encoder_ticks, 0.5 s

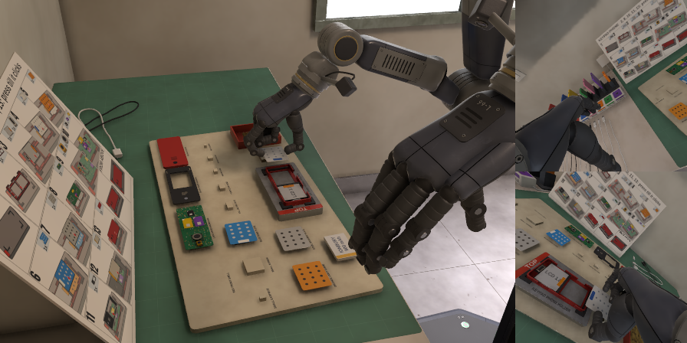R joints 36 1 -29 109 6 -70 -8, 462 -225 843, 5 1 -100, 100 1 5, 23, tips 16 20 107, 16 73 108, 6 44 68, -10 41 61, -21 40 55. L joints 26 40 -15 114 18 -115 2, 477 260 1049, 0 0 -100, -100 0 0, 96, tips 15 12 123, 21 -106 124, 4 -106 125, -13 -107 122, -28 -104 102. Torso joints 605. Base. Camera 720 571 1350, -23 -81 -54, -96 27 0
2463,2055,1716,3291,2119,1250,1962,23,16,20,107,16,73,108,6,44,68,-10,41,61,-21,40,55,2338,2505,1881,3350,2252,736,2075,96,15,12,123,21,-106,124,4,-106,125,-13,-107,122,-28,-104,102,605,0,0,2048

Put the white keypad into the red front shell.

2407,2009,1670,3291,2038,1328,2058,20,16,22,106,17,70,107,6,44,68,-10,41,61,-21,40,55,2338,2505,1881,3350,2252,737,2075,96,15,12,123,21,-106,124,4,-106,125,-13,-107,122,-28,-104,102,605,0,0,2048
